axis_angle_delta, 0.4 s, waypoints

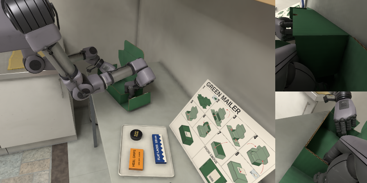R 446 -104 30, -6 0 -100, -3 100 1, 0, tips 16 41 123, 21 52 126, 5 53 125, -12 43 55, -28 40 51. L 484 114 24, 73 3 -68, -4 100 0, 0, tips 15 -39 123, 21 -51 124, 5 -51 125, -12 -43 55, -28 -40 51. Base. Camera -20 -855 722, 46 66 -59, 85 -53 7

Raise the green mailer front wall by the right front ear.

right position: -0.1 0.0 -0.3; rotation: -0.21 -0.98 -0.03 0.3; thumb: 0.7 3.5 -2.0; index: -0.2 -2.4 -1.2; middle: 0.0 -1.6 -1.0; ring: 0.0 -0.1 0.1; little: 0.1 -0.1 0.2
left position: -0.2 -0.4 -0.6; rotation: 0.09 -1.00 0.00 4.7; thumb: 0.2 -1.8 -0.7; index: -0.1 0.7 -0.3; middle: 0.0 0.9 -0.6; ring: 0.0 0.1 0.1; little: 0.0 0.1 0.0
base: 0.0 0.0 0.0
